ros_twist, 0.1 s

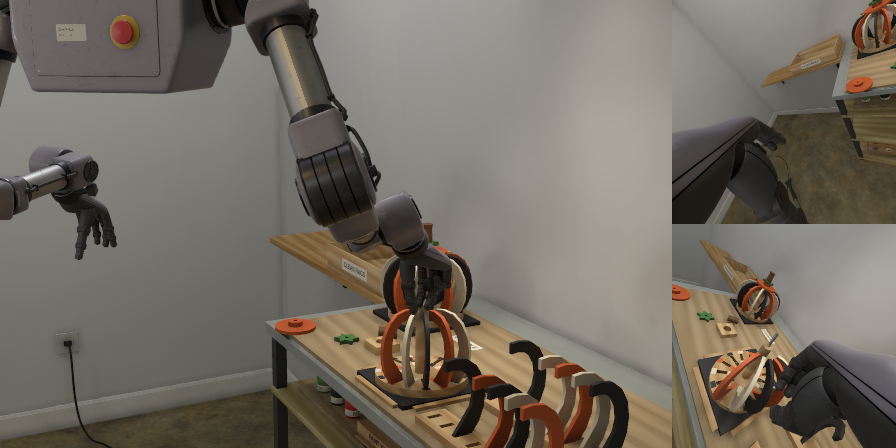R 285 -408 223, 6 1 -100, 95 -30 5, 18, tips 15 30 124, 22 63 125, 5 63 125, -11 40 66, -27 38 59. L 372 325 259, 0 0 -100, -100 0 0, 96, tips 15 12 123, 26 -105 124, 5 -106 125, -16 -106 122, -40 -102 103. Base. Camera -1172 -693 697, 93 28 -21, 29 -96 0

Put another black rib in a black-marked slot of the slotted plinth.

right_twist: {linear: {x: -0.075, y: -0.090, z: -0.016}, angular: {x: -0.02, y: 0.05, z: -1.54}}
right_gripper: {position: 0.018}
right_thumb: {thumb_x: 0.000, thumb_y: 0.000, thumb_z: 0.000}
right_index: {index_x: 0.000, index_y: 0.000, index_z: 0.000}
right_middle: {middle_x: 0.000, middle_y: 0.000, middle_z: 0.000}
right_ring: {ring_x: 0.000, ring_y: 0.000, ring_z: 0.000}
right_little: {little_x: 0.000, little_y: 0.000, little_z: 0.000}
left_twist: {linear: {x: 0.000, y: 0.000, z: 0.000}, angular: {x: 0.00, y: 0.00, z: 0.00}}
left_gripper: {position: 0.096}
left_thumb: {thumb_x: 0.000, thumb_y: 0.000, thumb_z: 0.000}
left_index: {index_x: 0.000, index_y: 0.000, index_z: 0.000}
left_middle: {middle_x: 0.000, middle_y: 0.000, middle_z: 0.000}
left_ring: {ring_x: 0.000, ring_y: 0.000, ring_z: 0.000}
left_little: {little_x: 0.000, little_y: 0.000, little_z: 0.000}
cmd_vel: {linear: {x: 0.000, y: 0.000}, angular: {z: 0.00}}
